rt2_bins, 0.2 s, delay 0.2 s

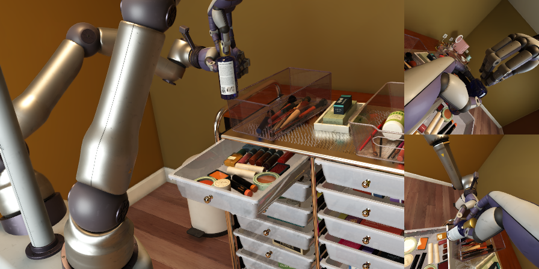R 516 -114 268, 0 -1 -100, 51 86 0, 20, tips 17 32 137, 24 67 138, 5 69 138, -13 62 134. L 525 -112 213, -67 -73 -10, -74 68 -1, 40, tips 17 -21 137, 25 -78 138, 6 -78 138, -14 -76 134. Camera -350 -949 550, 61 68 -39, 70 -70 -14

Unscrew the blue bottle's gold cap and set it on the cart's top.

0 127 127 131 129 129 153 244 128 128 128 128 128 128 128 128 128 128 128 128 129 127 127 127 128 113 194 128 128 128 128 128 128 128 128 128 128 128 128
